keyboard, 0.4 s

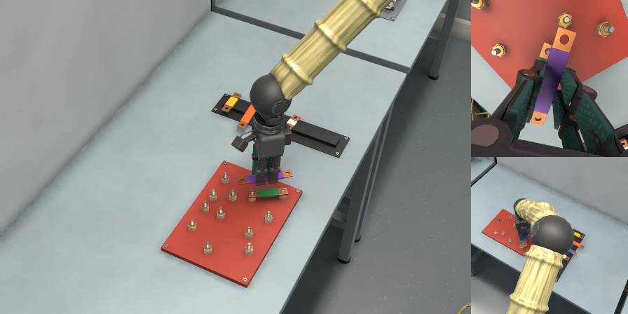R 103 1204 1120, 1 100 0, -22 0 98, 21. Base. Camera 1289, 2 72 70, 100 -3 0

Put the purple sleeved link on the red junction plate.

> a35 f6 s60 e14 x9
